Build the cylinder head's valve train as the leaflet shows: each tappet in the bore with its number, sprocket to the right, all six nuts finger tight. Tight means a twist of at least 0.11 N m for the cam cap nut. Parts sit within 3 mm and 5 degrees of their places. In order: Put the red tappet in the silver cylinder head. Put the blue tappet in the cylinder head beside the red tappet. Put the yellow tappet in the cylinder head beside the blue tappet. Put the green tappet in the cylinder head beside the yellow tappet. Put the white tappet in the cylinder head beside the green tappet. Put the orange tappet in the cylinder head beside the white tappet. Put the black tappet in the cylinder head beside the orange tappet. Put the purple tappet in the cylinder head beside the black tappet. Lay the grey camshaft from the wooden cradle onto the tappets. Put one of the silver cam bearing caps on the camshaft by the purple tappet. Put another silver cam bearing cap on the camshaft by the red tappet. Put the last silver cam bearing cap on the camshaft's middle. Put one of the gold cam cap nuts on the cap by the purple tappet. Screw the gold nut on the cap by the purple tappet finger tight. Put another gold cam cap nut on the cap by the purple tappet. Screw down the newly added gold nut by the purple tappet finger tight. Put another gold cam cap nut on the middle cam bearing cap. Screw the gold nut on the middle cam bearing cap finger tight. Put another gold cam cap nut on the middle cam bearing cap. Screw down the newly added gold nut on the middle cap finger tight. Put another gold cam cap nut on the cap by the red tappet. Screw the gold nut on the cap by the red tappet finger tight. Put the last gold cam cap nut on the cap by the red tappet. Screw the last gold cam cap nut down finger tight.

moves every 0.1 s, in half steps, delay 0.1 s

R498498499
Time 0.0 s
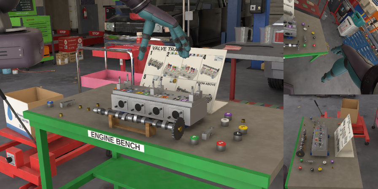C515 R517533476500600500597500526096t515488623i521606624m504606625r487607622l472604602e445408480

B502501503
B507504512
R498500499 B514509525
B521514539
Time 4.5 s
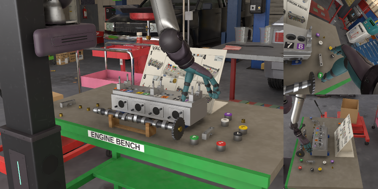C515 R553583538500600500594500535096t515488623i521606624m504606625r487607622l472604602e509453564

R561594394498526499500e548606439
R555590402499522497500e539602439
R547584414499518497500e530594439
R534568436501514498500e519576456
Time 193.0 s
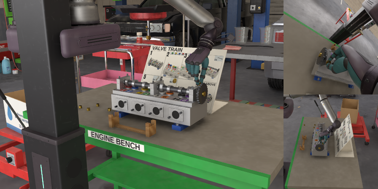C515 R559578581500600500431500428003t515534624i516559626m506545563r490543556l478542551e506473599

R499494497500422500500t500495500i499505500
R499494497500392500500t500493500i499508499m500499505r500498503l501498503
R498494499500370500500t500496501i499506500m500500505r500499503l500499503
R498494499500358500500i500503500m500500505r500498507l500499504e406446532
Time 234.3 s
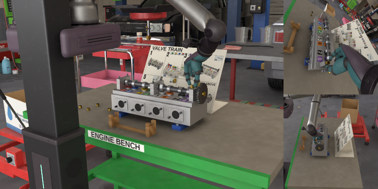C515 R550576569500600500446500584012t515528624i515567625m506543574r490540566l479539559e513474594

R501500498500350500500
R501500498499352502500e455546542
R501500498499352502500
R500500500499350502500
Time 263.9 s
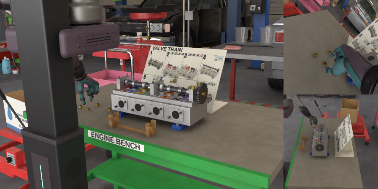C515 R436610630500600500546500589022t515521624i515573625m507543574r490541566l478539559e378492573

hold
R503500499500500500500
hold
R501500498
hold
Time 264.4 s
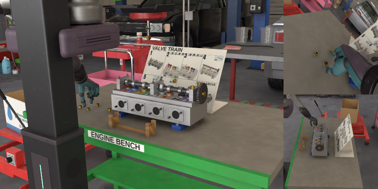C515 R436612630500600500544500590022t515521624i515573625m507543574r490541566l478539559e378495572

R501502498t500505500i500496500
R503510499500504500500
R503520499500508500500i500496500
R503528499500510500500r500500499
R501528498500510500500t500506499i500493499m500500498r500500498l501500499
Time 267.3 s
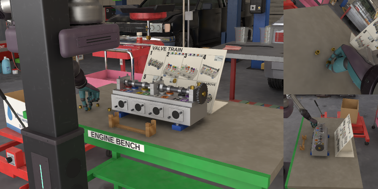C515 R436617630500600500549500587002t515534625i516558626m507543572r490541564l479539558e378499572

R515402496500436500500t502513496m500500497e498456504
R530382488500404500500m500500497r500500497l500500498
R539380479500388500500m500500497r500500497l500500498
R534412477499412502500e522516533
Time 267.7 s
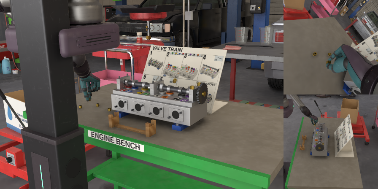C515 R438603630501600500521500598001t515534625i516558626m507544569r490541561l479540555e378492573

R520452483t501513496m500500497r500501497l500501498
hold
R504494497499494502500m500500497l500501498
Rr499501498
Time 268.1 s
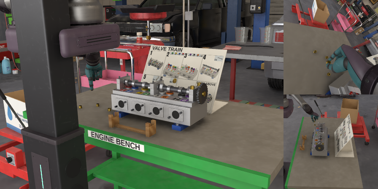C515 R442592628500600500483500599002t515534625i516558626m507544566r491541558l479541553e380494577

hold
R501500498m500501498r499501499l500501499
hold
hold
R499500497
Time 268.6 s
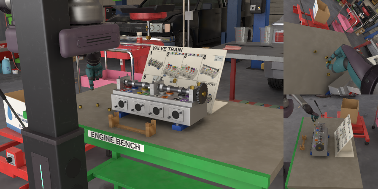C515 R442592628500600500482500598002t515534625i516558626m507545562r490542556l478542551e381494578

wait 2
R511488492502482501500
R521474488502464501500
R537458483500442500500e533542541
R546448480500424500500e548558553
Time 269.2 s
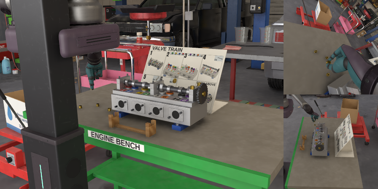C515 R443591627500600500475500597002t515534625i516558626m507545562r490542556l478542551e382496579

R561442472500402500500e571580569
R574438463500380500500e602562595
R587442458499368502500e626520616
R596446456498362504500e633470619
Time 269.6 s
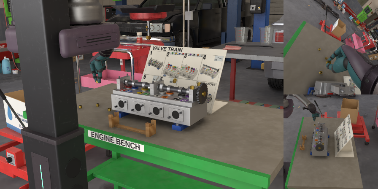C515 R452582623501600500431501572002t515534625i516558626m507545562r490542556l478542551e391506589

R601452454498360504500e631442605
R603456455499358502500e611422582
R604462451499358502500e597412561
R607468450497358501500
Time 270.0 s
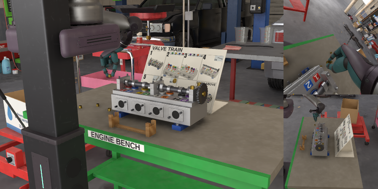C515 R467574616501600500400501502002t515534625i516558626m507545562r490542556l478542551e412499607

R612476450497356501500
R615484448498356499500
R621490446498356499500
R624496443498360499500e504454504
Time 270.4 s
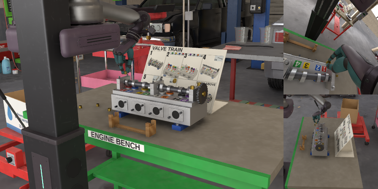C515 R485570608500600501429500429002t515534625i516558626m507545562r490542556l478542551e420495611

R621504444498372499500e508450506
R612512450498388499500
R589520459499414497500
R562524470499440497500
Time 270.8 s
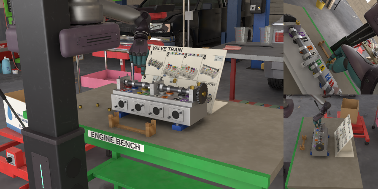C515 R505571599499600501494501400002t515534625i516558626m507545562r490542556l478542551e422491612

R535518484499466497500
hold
hold
R502500496
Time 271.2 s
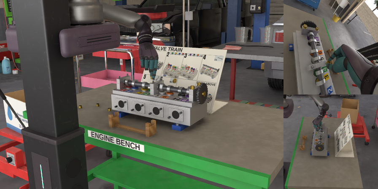C515 R513574596499600500521500402002t515534625i516558626m507545562r490542556l478542551e421493612

hold
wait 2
R500504496
R501506494
R501508494
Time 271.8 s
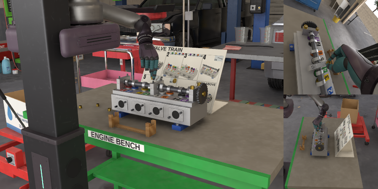C515 R513574596500600500521500402002t515534625i516558626m507545562r490542556l478542551e421494612

hold
hold
hold
hold
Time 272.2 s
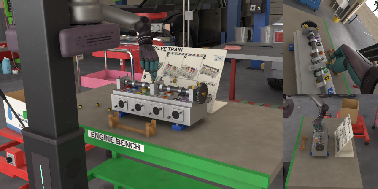C515 R513575596500600500521500402002t515534625i516558626m507545562r490542556l478542551e421494612

R501502498
R501504498
R499508497
R499510497
R499510497
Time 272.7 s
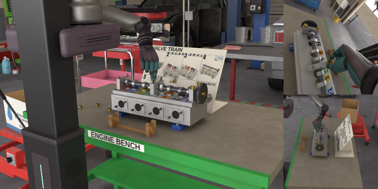C515 R513576596500600500521500402002t515534625i516558626m507545562r490542556l478542551e421495612

Rt502513496r500501500
R501504498500508500500
R501502498500520500500
R501502498500544500500
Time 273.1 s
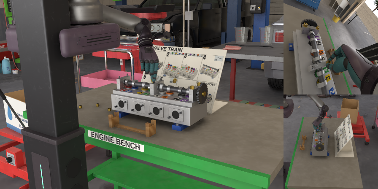C515 R513577596500600500519500402002t515534625i516558626m507545562r490543556l478542551e422495612

R499502497502568501500
R499502497502600501500e593494528
R498502499502624501500
R500500500500642500500
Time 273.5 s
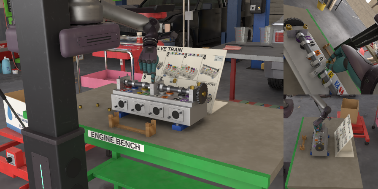C515 R513577595501600500479500402002t515534625i516558626m507545562r490543556l478542551e431495615

R500500500500650500500
R500500500501654503500
R500500500501656503500e632442499
R500500500504658502500
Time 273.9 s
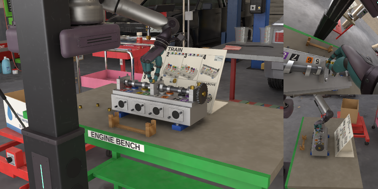C515 R513577596501600499413501451002t516534625i516558626m507545562r490543556l478542551e452491618

R500500500502658501500
R500500500502656501500
R500500500502656501500
R500500500502656501500e533448487
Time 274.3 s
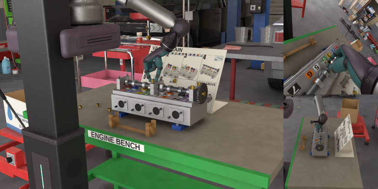C515 R513577596500600499407501537002t516534625i516557626m507545562r490543556l478542551e469481617

R501500498502656501500
R501500498502654501500
R501500498501654498500e478438489
R501500498501654498500
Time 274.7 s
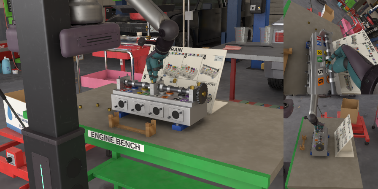C515 R513577596499600500470500595003t516533625i516557626m507545562r490543556l478542551e474471614

R501500498501654498500e429434494
R499498497500654500500
R500498496500654500500i502491497e391434486
R500498496500654500500
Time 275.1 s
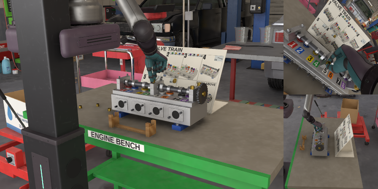C515 R513577596500600500554500584003t515532625i516556626m507545562r490543556l478542551e466460613

R500500496499652497500
R497500496499650497500
R496500498500650500500
R494500499500650500500e359556493
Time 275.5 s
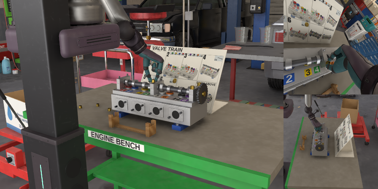C515 R514577596501600500599499514003t515532625i517556626m507545562r490543556l478542551e446452610

R495500502502652501500
R495500502500652500500
R497498501498654499500t504514496i501489496
R497500501497654501500
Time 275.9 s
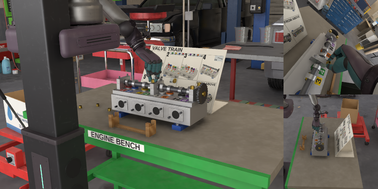C515 R513577595500600501574501433002t514534625i517557626m507545562r490543556l478542551e429461610

R499500502496654503500
R499500502498648504500
R502498501499640502500
R502498501499618502500e602518515
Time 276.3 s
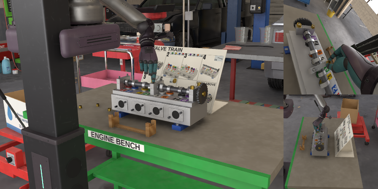C515 R513577596501600500497500400002t516535625i516558626m507545562r490543556l478542551e439471615

R502498501499592502500
R502498501501556503500
R501498498502528501500
R501498498
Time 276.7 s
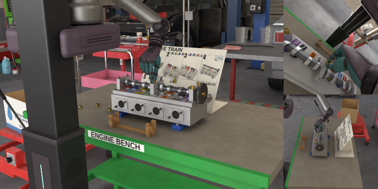C515 R513577596500600499449499414002t517535625i516559626m507545562r490543556l478542551e453473617

hold
hold
R501500498500496500500t501509497i501490496
R501500498500490500500t500503499i500496499
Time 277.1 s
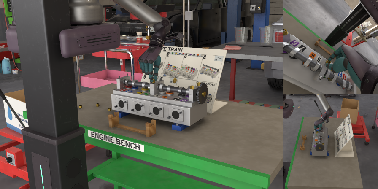C515 R513577596500600500447500415002t517535625i516559626m507545562r490543556l478542551e455473617

R501498498500476500500t500499500i500501500
R501496498500456500500t500497500i500503500
R501494498500420500500t500495500i500504500
R501494498500388500500t499492500i499508499m500499505r500498503l500498504e397488487
